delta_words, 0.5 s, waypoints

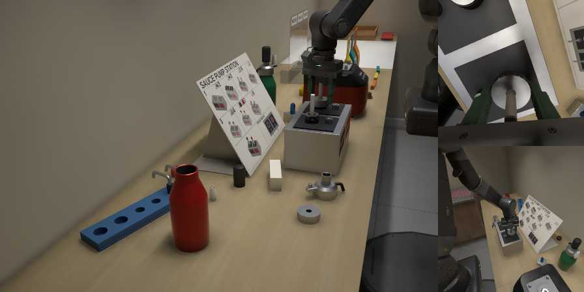R 300 381 1218, 0 100 0, -76 0 65, 51. Base. Camera 540, -2 40 92, 100 4 0

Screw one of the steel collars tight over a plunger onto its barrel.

R down 1 cw 23 open 13 B500500500
